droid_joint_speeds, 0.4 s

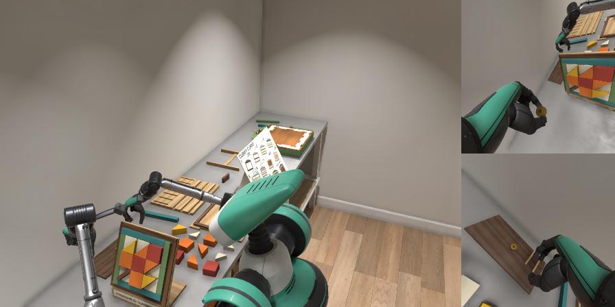R joints 88 29 -50 70 53 -80 19, 713 -177 133, -2 0 -100, 98 18 -2, 34, tips 15 22 124, 24 71 125, 6 71 125, -10 40 66, -21 39 59. L joints 105 50 -40 92 87 -104 6, 528 239 348, 0 0 -100, -82 57 0, 9, tips 16 -30 124, 16 -64 125, 7 -45 63, -10 -43 56, -22 -42 51. Torso joints 158. Base. Camera -219 867 1089, 38 -82 -43, -91 -42 0

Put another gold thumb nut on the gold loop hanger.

[0.07, -0.59, -0.17, -0.74, -0.38, 0.29, 0.35, 0.65, 0.000, 0.000, 0.000, 0.000, 0.000, 0.000, 0.000, 0.000, 0.000, 0.000, 0.000, 0.000, 0.000, 0.000, 0.000, 0.00, -0.01, 0.00, 0.00, 0.00, 0.00, 0.00, 1.00, 0.000, 0.000, 0.000, 0.000, 0.000, 0.000, 0.000, 0.000, 0.000, 0.000, 0.000, 0.000, 0.000, 0.000, 0.000, 0.000, 0.000, 0.000, 0.000]
